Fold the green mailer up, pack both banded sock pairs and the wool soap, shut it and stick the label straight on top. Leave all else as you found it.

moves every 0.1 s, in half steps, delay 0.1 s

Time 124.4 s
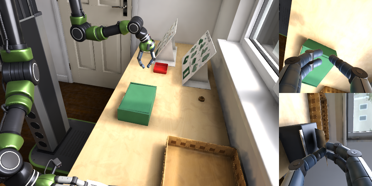C536 R470638319598518494518402498000t500494644i512507646m488507647e396594406 L517630495500598483599503515013t500516646i512486646m488486646e420595528

R537482622 L514504486
R540494628500504498500 L514504484500502500500
R544498627500504498500 L515502480
R546502627 L515504478
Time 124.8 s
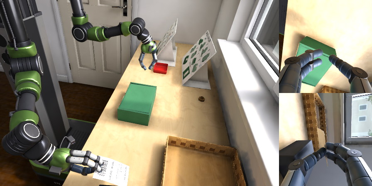C536 R477635339598518491518402498000t500494644i512507646m488507647e390595424 L520631493500598483599503514013t500516646i512486646m488486646e423595526

R548502625500504498500 L515504478
R552502624 L515504480
R556500623500504498500 L515504480
R556500623500504500500 L515504478
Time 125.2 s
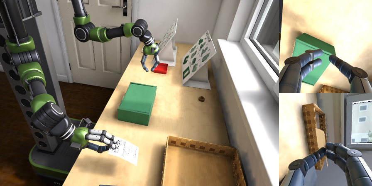C536 R485636358598518489517402498000t500494644i512507646m488507647e383594432 L522632489499599483599503514013t500516646i512486646m488486646e426594525

R554500622 L515504478
R548500623500502500500 L517504477
R544502625500502498500 L515506480500502500500
R540500626500504498500 L515504478
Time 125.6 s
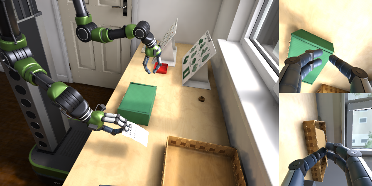C536 R496636382597518486518402498000t500494644i512507646m488507647e371592432 L526633485499599483599503514013t500516646i512486646m488486646e430594523

R536502628 L515504478
R530500627500504500500 L513504480
R520502630 L513504480
R511500632502504500500 L514502482
